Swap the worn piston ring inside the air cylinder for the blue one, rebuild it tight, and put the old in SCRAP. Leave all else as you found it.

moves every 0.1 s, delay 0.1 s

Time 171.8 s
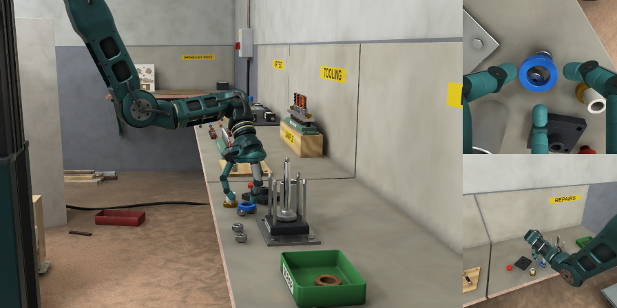C512 R508593592500600500451500587057t500463653i532518653m468518653e440537580

R494487512500480500500
R492491515500481500500
R490493518500481500500
R488496521500481500500
R487499524500480500500
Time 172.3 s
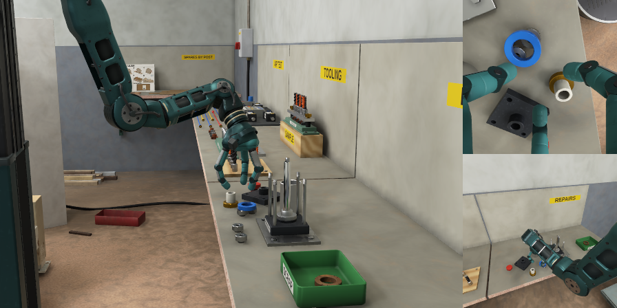C512 R504589601500600500423500564057t500463653i532518653m468518653e434539580

R488502523500480500500
R490505519501481500500
R493507514501482500500
R496509509500484500500
R497508504500488500500
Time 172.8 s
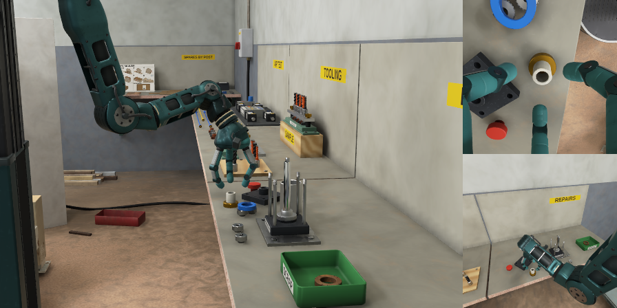C512 R499591610500600499406500534057t500463653i532518653m468518653e429541579

R499506502501492500500
R500503500501496500500
hold
hold
hold
R499508500
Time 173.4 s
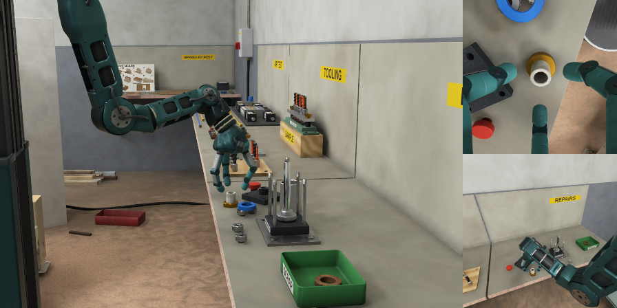C512 R499593611500600500404500527057t500463653i532518653m468518653e428541578

R498516501
R498521501
R500521500
R500518499
R500512500
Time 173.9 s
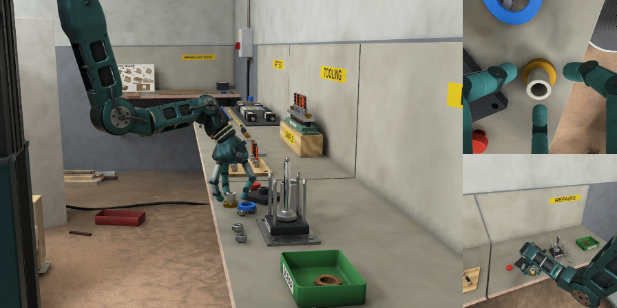C512 R499602611500600500404500527057t500463653i532518653m468518653e427541578

R500506500
R500502500
hold
hold
Rt500505500i495497500m505497500
hold
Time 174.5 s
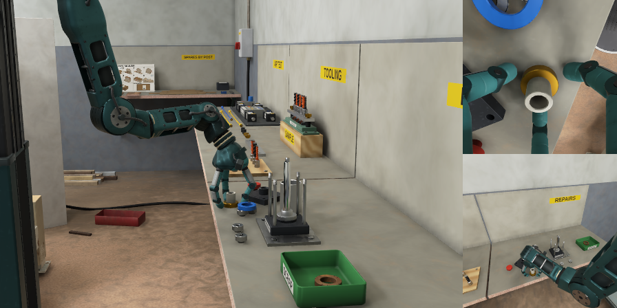C512 R499604611500600500404500527057t500464653i532518653m468518653e427541578

Rt500505500i495497500m505497500
Rt500505500i495497500m505497500
Rt500505500i495497500m505497500
Rt500505500i495497500m505497500
Rt500502500i495497500m505497500
